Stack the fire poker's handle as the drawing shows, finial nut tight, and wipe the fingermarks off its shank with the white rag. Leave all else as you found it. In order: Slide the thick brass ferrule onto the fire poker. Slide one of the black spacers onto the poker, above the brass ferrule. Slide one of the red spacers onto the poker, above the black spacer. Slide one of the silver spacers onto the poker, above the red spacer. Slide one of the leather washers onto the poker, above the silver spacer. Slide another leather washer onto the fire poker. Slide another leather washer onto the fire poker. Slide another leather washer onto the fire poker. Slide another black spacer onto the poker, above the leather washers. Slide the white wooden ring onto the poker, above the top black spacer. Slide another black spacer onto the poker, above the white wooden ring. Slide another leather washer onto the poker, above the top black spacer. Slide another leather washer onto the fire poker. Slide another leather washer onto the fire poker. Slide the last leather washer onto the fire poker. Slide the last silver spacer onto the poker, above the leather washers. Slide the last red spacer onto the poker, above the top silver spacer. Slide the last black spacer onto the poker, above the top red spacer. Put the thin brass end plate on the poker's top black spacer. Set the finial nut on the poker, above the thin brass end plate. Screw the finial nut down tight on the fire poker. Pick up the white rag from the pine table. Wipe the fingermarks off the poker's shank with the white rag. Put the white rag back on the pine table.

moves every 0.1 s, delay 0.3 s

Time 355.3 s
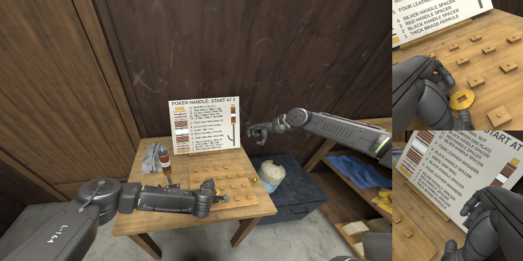C539 R566604362469594485456499590026t513513590i513566591m505537562r492534555l483533550e617552280 L523652325543590506510502401026t513487591i513434591m506463563r492466555l482467550e434591290

hold
hold
L500500499r500499501
L499497498
L496492498e495493503
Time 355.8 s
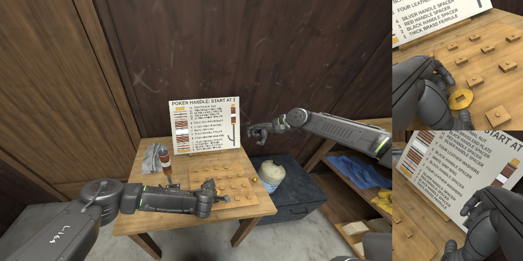C539 R566604363469594485456499590026t513513590i513566591m505537562r492534555l483533550e617552280 L524652326542590507510503401026t513487591i513434591m506463563r491467555l482467550e435591290

L493485498
L490480498
L489479497
L491483497
L494487498
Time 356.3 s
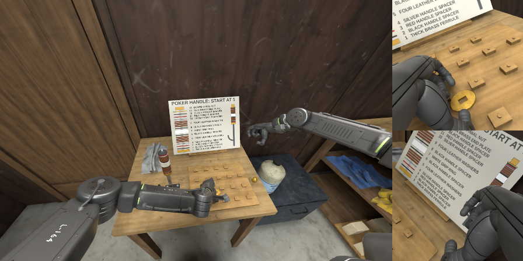C539 R566604362469594485456499590026t513513590i513566591m505537562r492534555l483533550e617552280 L522649325543590507510503401026t513487591i513434591m506463563r491466556l482467550e434590290

hold
hold
hold
hold
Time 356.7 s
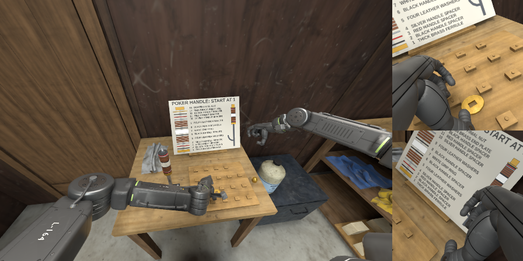C539 R566604362469594485456499590026t513513590i513566591m505537562r492534555l483533550e617552280 L520644325543590507510502401026t513487591i513434591m506463563r491466556l482467550e430587291

L500501499
L501504499
L503509499
L506514500
L507517500500499500500e512509498
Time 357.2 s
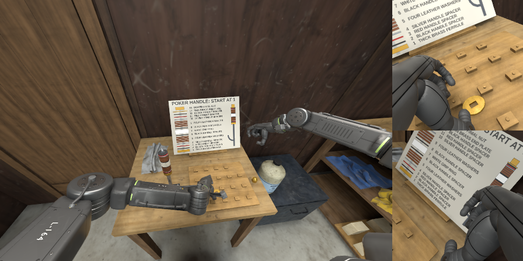C539 R566604362469594485456499590026t513513590i513566591m505537562r492534555l483533550e617552280 L520644325543590506510502401026t513487591i513434591m506463563r491466556l482467550e430586291

L508517500e513508498
L507514500e511506499
L505511499
L503507500
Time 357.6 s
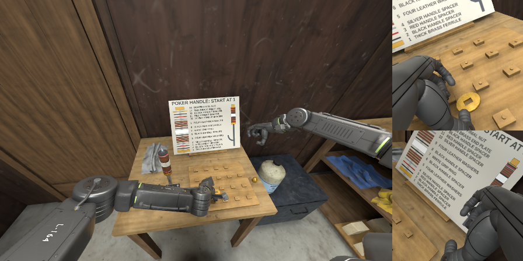C539 R566604362469594485456499590026t513513590i513566591m505537562r492534555l483533550e617552280 L522649325543590507510502401026t513487591i513434591m506463563r491466556l482467550e432589290

L502504499
hold
Lr500501499
hold
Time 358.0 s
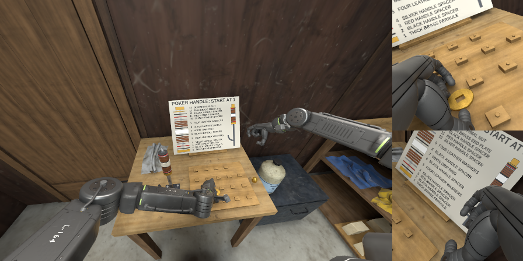C539 R566604362469594485456499590026t513513590i513566591m505537562r492534555l483533550e617552280 L523652325543590507511502401026t513487591i513434591m506463563r492466556l482467550e435591290

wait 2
L500500498
L498497498
L495492498
L492485498
L490480498500500499500
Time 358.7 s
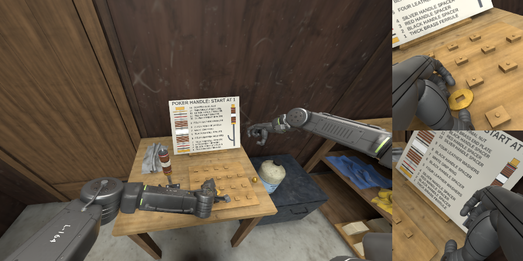C539 R566604362469594485456499590026t513513590i513566591m505537562r492534555l483533550e617552280 L524652326542590507511503401026t513487591i513434591m506463563r491466556l482467550e436591290

L490479497
L491483497
L494487498e494490503
hold
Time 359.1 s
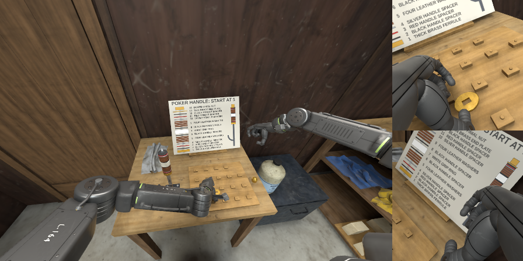C539 R566604362469594485456499590026t513513590i513566591m505537562r492534555l483533550e617552280 L521648325543590507511502401026t513487591i513434591m506463563r492467555l482467550e433589290

hold
hold
hold
L499493499
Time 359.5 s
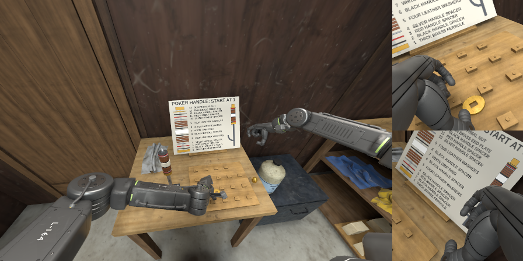C539 R566604362469594485456499590026t513513590i513566591m505537562r492534555l483533550e617552280 L520644325543590507511502401026t513487591i513434591m506463563r492467555l482467550e430586291

R499499498 L499486499
R496501496 L499472499500501500500
R492505492500501501500 L499458499e495477508
R485511484500503501500 L499444499500501501500e495467511
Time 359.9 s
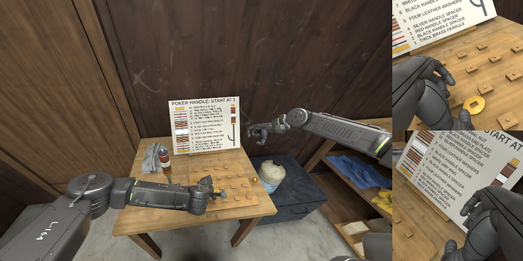C539 R566604362469594485456499590026t513513590i513566591m505537562r492534555l483533550e617552280 L519643325543590507511502401026t513487591i513434591m506463563r492467555l482467550e430586291

R477518477500505502500 L500434499500501501500e496460512
R470524469500506502500 L500429498500502501500e496454511
R465528464500507503500 L500427498e498439511
R462531461500507503500 L499425498499502501500e499426509
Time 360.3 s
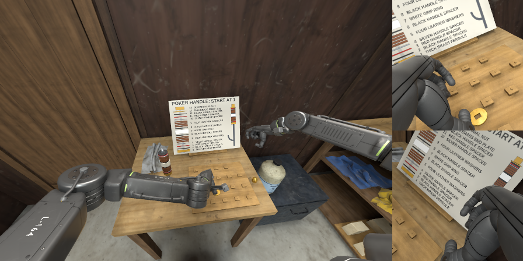C539 R563606360468594486457499590026t513513590i513566591m505537562r492534555l483533550e618552279 L519630325543590506510502401026t513487591i513434591m506463563r492467555l482467550e428580293

R460532460500507504500 L499425499e502419504
R459532460499507504500 L499425498499502501500e501420497
R459532459499508504500 L499425499e500430492
R459532459499508504500 L498426498500502501500e499432486
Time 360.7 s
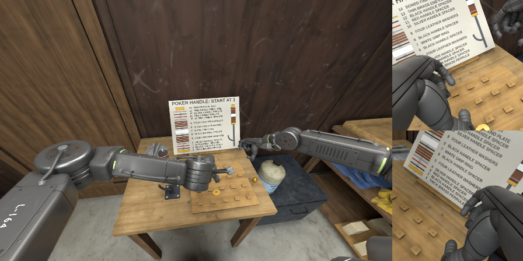C539 R552616349465593489465498594026t513513590i513566591m505537562r492534555l483533550e619554275 L519607325542590505508502400026t513487591i513434591m506463563r492467555l482467550e427562297

R459531460500508504500 L495429498e497443484
R462532464501507504500 L486439498500502501500e487456482
R466533469501506504500 L474451498
R473533477501504504500 L457467499500502501500
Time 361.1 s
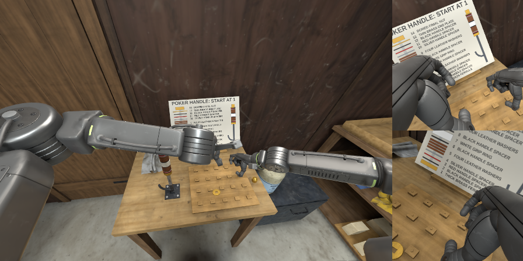C539 R540626337461592490473498596026t513513590i513566591m505537562r492534555l483533550e619557277 L519583325542591504507502400026t513487591i513434591m506463563r492467555l482467550e427538295

R479530484500503503500 L443481499
R487524490 L433491499499502501500
R492517495 L428497499e439510465
R497510497 L426500498499501502500
